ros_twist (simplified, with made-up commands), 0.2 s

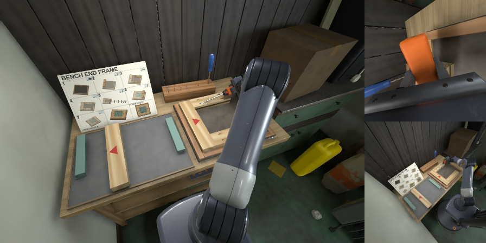R 625 -422 103, 71 -20 -67, -70 -18 -69, 42. Base. Head -20 49. Camera 14 122 680, 62 -23 -75, -35 -94 0

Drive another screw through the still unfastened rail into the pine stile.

twist: {linear: {x: 0.001, y: 0.004, z: 0.001}, angular: {x: 0.00, y: 0.00, z: 0.00}}
gripper: {position: 0.032}
cmd_vel: {linear: {x: 0.000, y: 0.000}, angular: {z: 0.00}}
head: {pan: 0.00, tilt: 0.00}
